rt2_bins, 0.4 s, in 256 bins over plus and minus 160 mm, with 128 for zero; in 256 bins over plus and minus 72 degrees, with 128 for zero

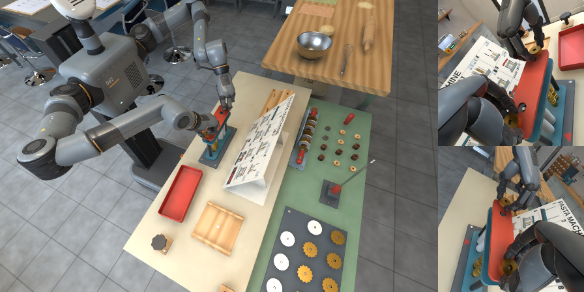R 543 -54 214, -1 -1 -100, 45 89 -2, 21, tips 16 27 123, 25 65 125, 6 63 125, -13 41 58. L 542 113 214, 0 0 -100, -71 71 0, 21, tips 17 -28 123, 25 -64 124, 6 -65 124, -13 -40 59. Base. Camera 816 -445 857, -27 46 -85, 90 43 -5

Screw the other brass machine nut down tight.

0 128 129 128 128 127 61 238 129 128 128 128 128 128 128 128 128 128 129 127 128 128 129 128 128 62 239 128 128 128 128 128 128 128 128 128 128 127 127 128 128 128
